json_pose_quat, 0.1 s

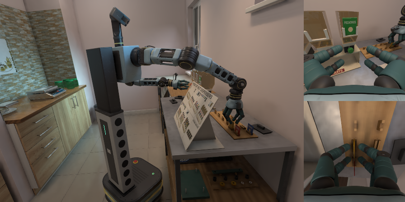R 298 -683 64, -4 4 -100, 72 -69 -6, 18, tips 19 -17 131, 19 17 131, -19 17 131, -19 -17 131. L 480 -276 196, 42 -90 -14, -91 -42 0, 48, tips 19 32 115, 19 -32 115, -19 -32 115, -19 32 115. Base. Camera -611 -977 494, 66 69 -30, 70 -71 -9
{"right": {"position": [0.298, -0.683, 0.064], "rotation": [0.026, -0.920, -0.390, 0.010], "gripper": 0.018, "thumb": [0.019, -0.017, 0.131], "index": [0.019, 0.017, 0.131], "middle": [-0.019, 0.017, 0.131], "ring": [-0.019, -0.017, 0.131]}, "left": {"position": [0.480, -0.276, 0.196], "rotation": [0.352, 0.639, -0.405, 0.551], "gripper": 0.048, "thumb": [0.019, 0.032, 0.115], "index": [0.019, -0.032, 0.115], "middle": [-0.019, -0.032, 0.115], "ring": [-0.019, 0.032, 0.115]}, "base": [0.000, 0.000, 0.000]}

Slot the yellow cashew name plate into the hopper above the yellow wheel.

{"right": {"position": [0.298, -0.683, 0.063], "rotation": [0.026, -0.920, -0.390, 0.014], "gripper": 0.016, "thumb": [0.019, -0.014, 0.131], "index": [0.019, 0.015, 0.131], "middle": [-0.019, 0.014, 0.131], "ring": [-0.019, -0.015, 0.131]}, "left": {"gripper": 0.047, "thumb": [0.019, 0.033, 0.116]}}
